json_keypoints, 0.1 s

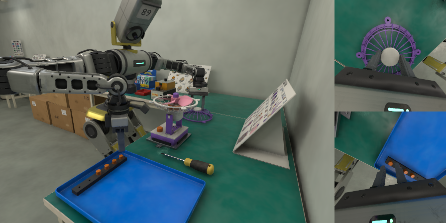R 246 -362 69, 0 0 -100, 60 -80 0, 26. L 384 208 62, 10 -24 -97, -93 -37 0, 51. Base. Camera 575 -789 375, -34 88 -33, 93 37 3
{"right": {"points": [245.7, -362.6, 189.0, 232.2, -343.7, 69.1, 259.8, -380.5, 69.0]}, "left": {"points": [372.8, 236.8, 178.1, 351.5, 194.6, 62.3, 417.2, 220.5, 62.3]}, "base": [0.0, 0.0, 0.000]}

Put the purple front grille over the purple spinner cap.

{"right": {"points": [246.5, -362.4, 188.9, 233.0, -343.4, 69.0, 260.5, -380.3, 68.9]}, "left": {"points": [372.6, 236.5, 176.2, 355.7, 196.4, 60.3, 412.3, 218.7, 60.3]}, "base": [0.1, 0.0, 0.000]}
